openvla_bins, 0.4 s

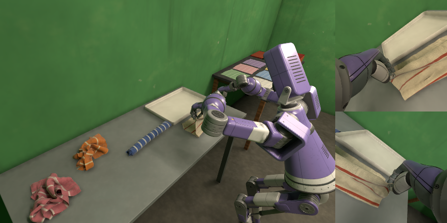R 385 -83 1468, -9 81 58, -75 -44 49, 0, tips 16 45 122, 21 57 124, 5 55 124, -13 52 122. L 191 34 1279, -8 81 58, 75 43 -50, 0, tips 16 -42 123, 21 -57 125, 4 -56 125, -12 -51 122. Base. Camera 1702, 5 -83 -56

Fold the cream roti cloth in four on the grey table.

150 133 108 111 139 110 0 128 128 128 128 128 128 128 128 128 128 128 128 150 133 108 113 138 112 0 128 128 128 128 128 128 128 128 128 128 128 128 128 128 128
